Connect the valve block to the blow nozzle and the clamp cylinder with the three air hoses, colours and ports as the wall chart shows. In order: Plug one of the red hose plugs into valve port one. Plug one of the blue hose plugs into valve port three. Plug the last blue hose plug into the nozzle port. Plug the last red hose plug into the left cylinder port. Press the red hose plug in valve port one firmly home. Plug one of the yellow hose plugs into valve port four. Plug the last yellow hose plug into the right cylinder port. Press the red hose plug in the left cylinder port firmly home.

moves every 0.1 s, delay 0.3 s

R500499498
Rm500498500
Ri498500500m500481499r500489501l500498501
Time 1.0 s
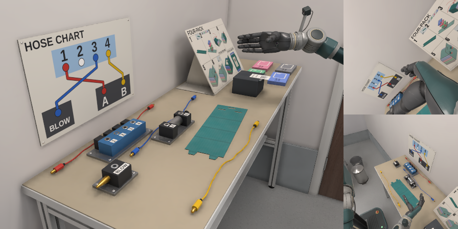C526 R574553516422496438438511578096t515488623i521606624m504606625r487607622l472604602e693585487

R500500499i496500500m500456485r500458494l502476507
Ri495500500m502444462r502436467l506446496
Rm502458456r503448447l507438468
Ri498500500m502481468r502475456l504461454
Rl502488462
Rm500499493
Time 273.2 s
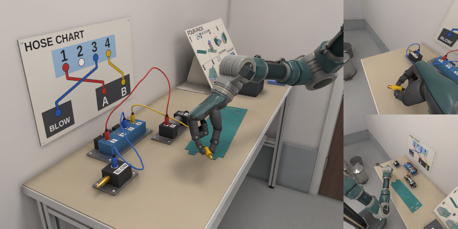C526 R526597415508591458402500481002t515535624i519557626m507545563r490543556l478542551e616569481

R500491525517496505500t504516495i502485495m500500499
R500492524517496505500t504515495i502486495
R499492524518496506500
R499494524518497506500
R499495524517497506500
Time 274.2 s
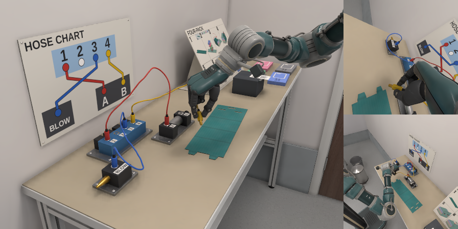C526 R523588445489597520406496466002t516535624i516558626m507545562r490543556l478542551e616556494

R498500528517497508500
R497501530517497508500
R496503531517497508500
R495506533517497508500t501514495i503484494m500500501
R493508535516498509500
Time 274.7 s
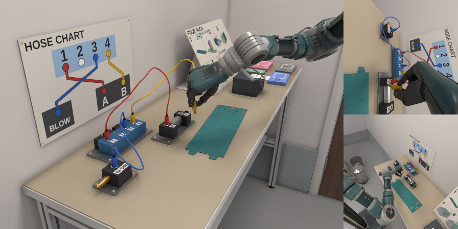C526 R521587461474584547409494460002t516535624i516558626m507545562r490543556l478542551e622552497

R491512536513498508500
R489516535509498505500t501517494i502483493
R489519527505499503500t501515495i502485494
R491519517
R495512506t502518494i503482493
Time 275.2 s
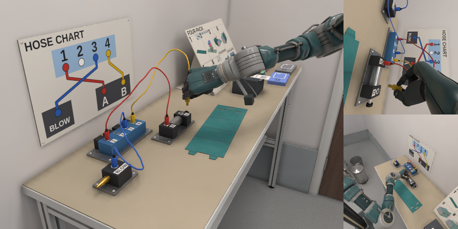C526 R516590479460563566412492454002t516534624i517558626m507545563r490543556l478542551e628550498

R499503501500500500500t501515495i502485494
hold
hold
hold
hold
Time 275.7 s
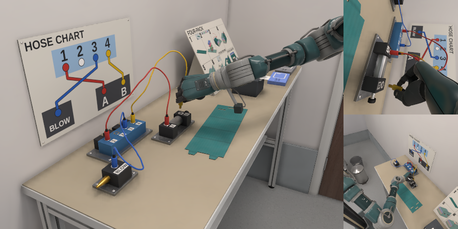C526 R512597488458560568412492453002t516534624i516558626m507545563r490543556l478542551e628552497

R500499498
hold
hold
hold
hold
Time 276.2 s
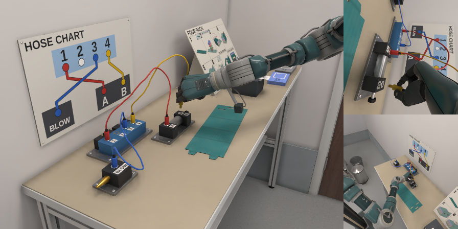C526 R512597488458560568412492453002t515534624i516558626m507545563r490543556l478542551e628552497

hold
hold
R500504498501500496500
R500508497501500492500
R500506497501500494500
R500502498
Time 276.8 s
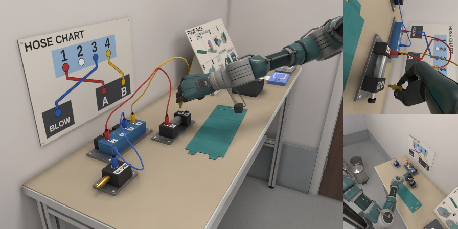C526 R512597488458560568412492453002t515534624i516558626m507545563r490543556l478542551e628552497

hold
R501499499
hold
hold
R501501499500500499500
R501503500
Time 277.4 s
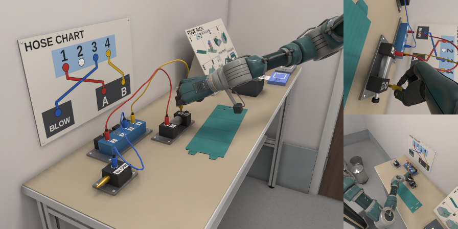C526 R512600488462562569412499453002t515534624i516558626m507545563r490543556l478542551e625552497

R501504500
R500504499
R500505498
R501505498
hold
R501502499t502516495i503483494
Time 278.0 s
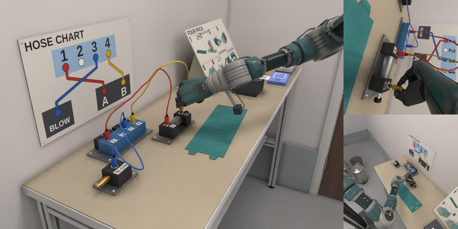C526 R512602488463562569412500453002t515534624i516558626m507545563r490543556l478542551e625552497

Rt503519493i504480492
Rt503522492i504477490
Rt504525490i504474488
Rt504527488i502471485
Rt505529487i504468484
